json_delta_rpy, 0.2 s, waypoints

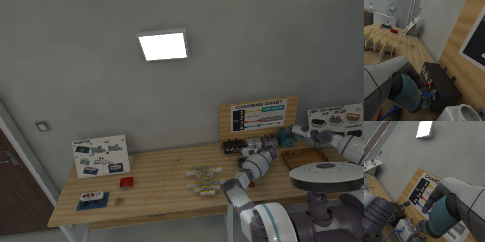R 820 -216 1054, 46 45 -76, 55 53 65, 9, tips 21 38 153, 24 79 155, 9 55 93. L 964 28 851, 77 5 -63, 2 -100 -6, 1, tips 22 -44 154, 24 -75 155, 9 -56 78. Base. Camera -429 481 2186, 82 0 -57, -9 -99 -12

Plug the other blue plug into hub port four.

{"right": {"position": {"x": 0.9, "y": -0.5, "z": -0.9}, "grip": 0.08, "thumb": {"thumb_x": -0.1, "thumb_y": 0.0, "thumb_z": 0.0}, "index": {"index_x": 0.6, "index_y": 0.1, "index_z": -0.2}, "middle": {"middle_x": 0.0, "middle_y": 0.0, "middle_z": 0.1}}, "left": {"position": {"x": 6.7, "y": 0.2, "z": -0.9}, "rotation": {"roll": -0.3, "pitch": -0.2, "yaw": 0.3}, "grip": 0.00, "thumb": {"thumb_x": 5.3, "thumb_y": -23.1, "thumb_z": -8.0}, "index": {"index_x": 3.7, "index_y": 22.1, "index_z": -8.5}, "middle": {"middle_x": 0.0, "middle_y": 0.0, "middle_z": -0.1}}}
